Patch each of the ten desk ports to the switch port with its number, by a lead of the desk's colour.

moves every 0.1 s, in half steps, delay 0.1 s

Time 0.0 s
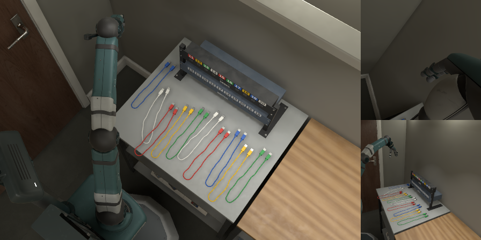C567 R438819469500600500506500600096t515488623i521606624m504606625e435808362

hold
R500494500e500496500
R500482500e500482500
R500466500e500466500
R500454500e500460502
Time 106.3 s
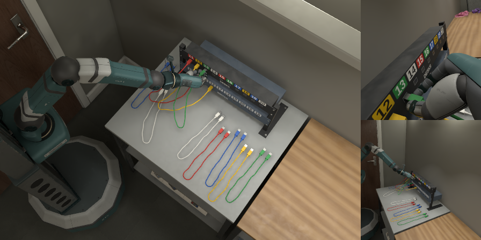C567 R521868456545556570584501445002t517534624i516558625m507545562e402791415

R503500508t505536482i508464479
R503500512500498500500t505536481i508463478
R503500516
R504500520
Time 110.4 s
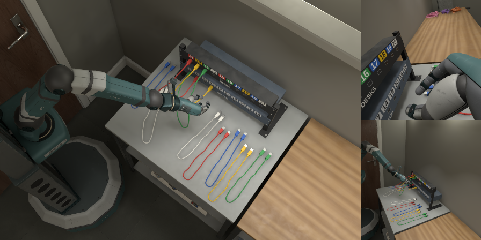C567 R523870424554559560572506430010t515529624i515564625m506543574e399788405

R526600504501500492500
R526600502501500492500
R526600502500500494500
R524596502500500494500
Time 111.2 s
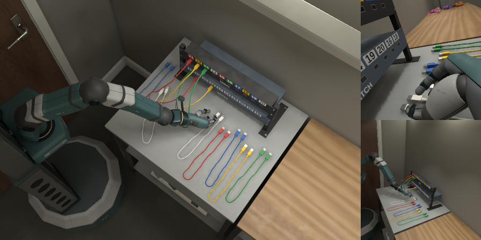C567 R532908425558554561572500431010t515529624i515564625m506543574e423815407

R500518502
hold
hold
hold
hold
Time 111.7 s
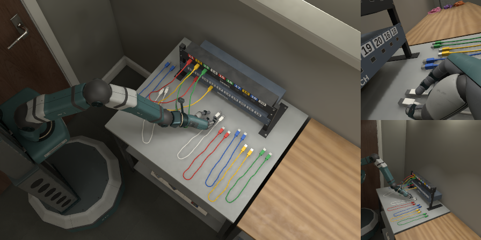C567 R532910425558554561572500431010t515529624i515564625m506543574e424816408

R503508492500502498500
R505516486
R507522485502504498500
R505524490
R502522494
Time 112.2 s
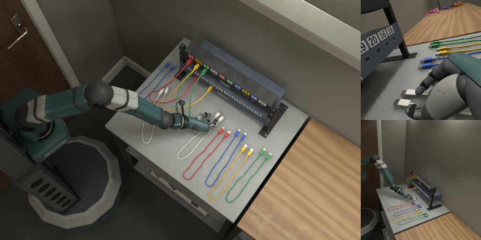C567 R533914423560553560571500430010t515529624i515564625m506543574e426820407

R502518498
R508510507
R513504515500498500500
R519502519
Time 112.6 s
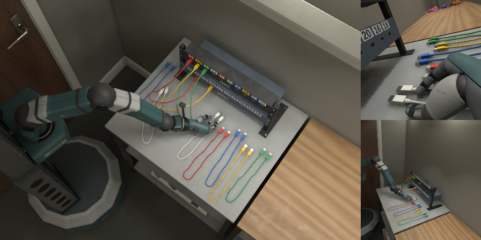C567 R534917423560552561571500430010t515529624i515564625m506543574e427822407

R521500520500496500500
R515502515
R508506507
R504506502
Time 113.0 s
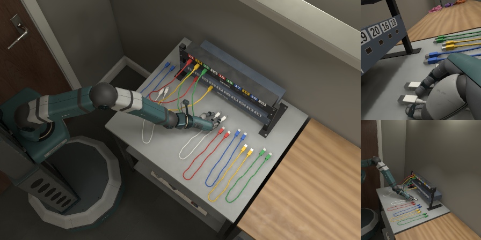C567 R537917427559553562572500431010t515529624i515564625m506543574e428825408

hold
hold
Rt500504499i501497499m500500499
Rt500509498i501492498m500500497
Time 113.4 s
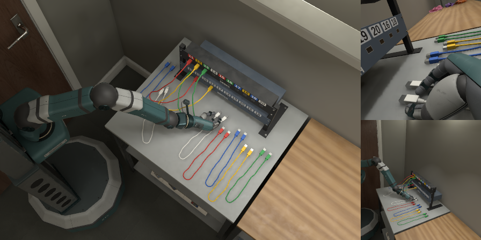C567 R538917427559552562572500431010t516529624i515564625m506543574e428826408

Rt500515496i502487496
Rt500514496i502488496m500500497
R498500498t500513496i502488496m500500497
Rt499507498i501493498m500500497
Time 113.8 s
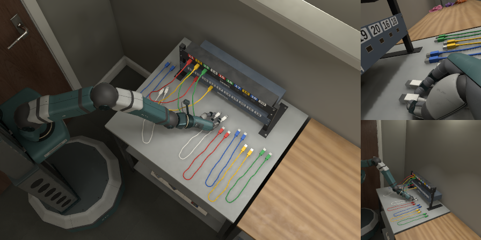C567 R538918427559552562573500431001t517535623i516559624m506544571e428826408

Rt499503500i500497500m500500497
Rt499504499m500500497
Ri500496499m500500497
Rt499505499i500495499m500500497
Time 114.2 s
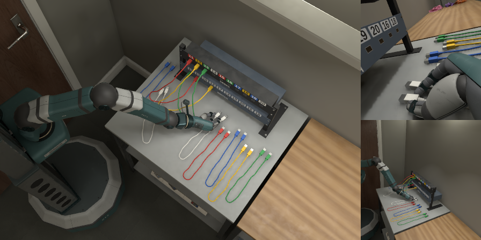C567 R538917427559552562572500431002t517534624i516560624m507544567e428826408

R500500500t499506498i501494498m500500497
R500490500t499508498i501492498m500501498
R500474500t500506498i501494498
R500456502t500505499i501495499m500501499
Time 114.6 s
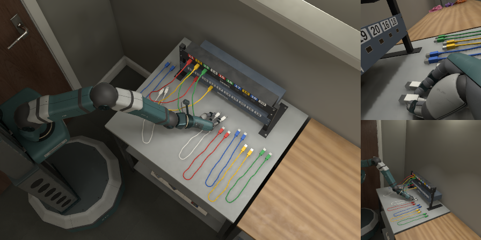C567 R538917427559553562572500431002t516535624i516559625m507544563e428825408

R500442504502500498500
R501430510504500500500t500506498i501494498
R505424516504500500500t500507498
R508434523504498500500
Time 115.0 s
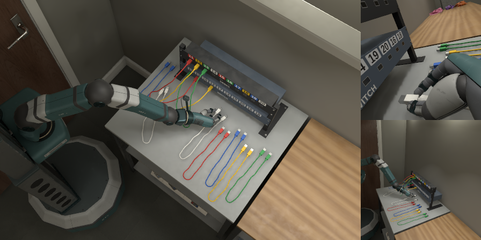C567 R538903428559551563572501431003t516535624i516559625m507545563e423815409

R510456523
R512478521502498500500
R513492519500498498500
R509500513
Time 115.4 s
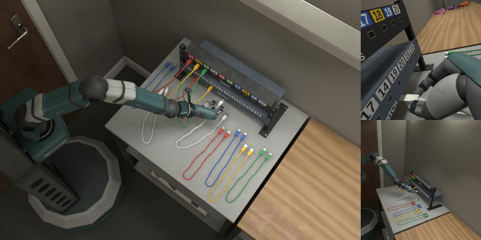C567 R540895432558550564573502432002t516535624i516560625m507545563e422813410

hold
R500498500500500500500
hold
R500500500
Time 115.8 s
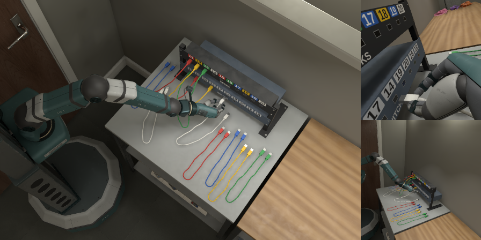C567 R541895434558550565574502433002t516535624i516560625m507545563e422814410

hold
hold
hold
hold
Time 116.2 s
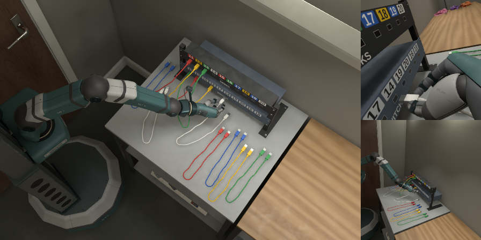C567 R541895434558550565574502433002t516535624i516560625m507545563e422814410

hold
R506500506504502504500
R509500511505502508500
R509502511
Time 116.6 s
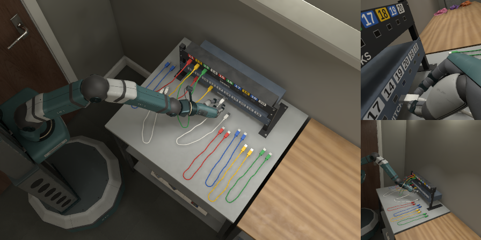C567 R541895434557550565573503432002t515535624i516560625m507545563e422814411

R507500509502500502500
hold
hold
R502500502
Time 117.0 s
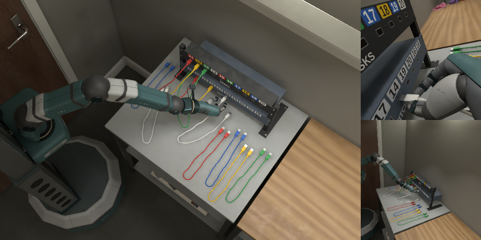C567 R543895436556550566573507432002t515535624i516560625m507545563e423815411

Rt502506498
R504500504
R504500506
hold
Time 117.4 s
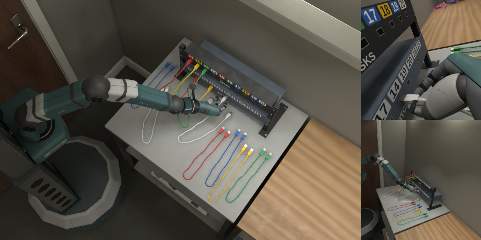C567 R543895437556550566573507432002t516535623i516560625m507545563e423815411

Rt501508498i501492498
Rt501510497i501490497
Rt502512497i502489497
Rt503517494i503484494m500500501
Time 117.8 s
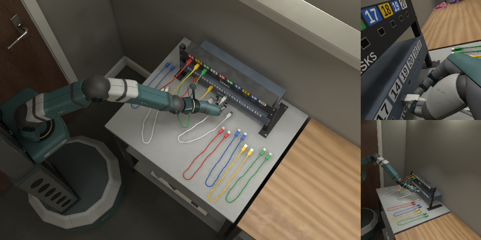C567 R543895437556550566573507432002t516535623i516559625m507545563e423815411

R504500504t504528488i505473487
R506498506500500500500t505535481i507465480
R505498508t505535481
R505498510500498500500i507465480
